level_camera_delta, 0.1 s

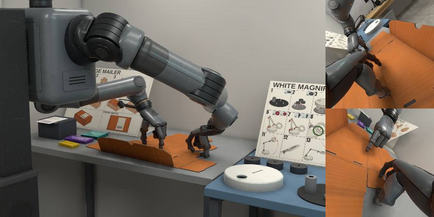R 134 490 1661, -8 98 16, -51 -17 84, 18, tips 17 23 107, 26 70 109, 6 44 75, -13 40 67. L -32 469 1726, 1 100 1, -80 0 60, 48, tips 17 -3 124, 28 -90 125, 6 -44 75, -13 -40 67. Base. Camera 494, 0 19 98, 100 -1 0

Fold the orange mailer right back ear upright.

R499502500500500500501t501500500i500500500m500500500r500500500 L483497493500498502501t500499500i500500500m500500500r500500500 B500500500
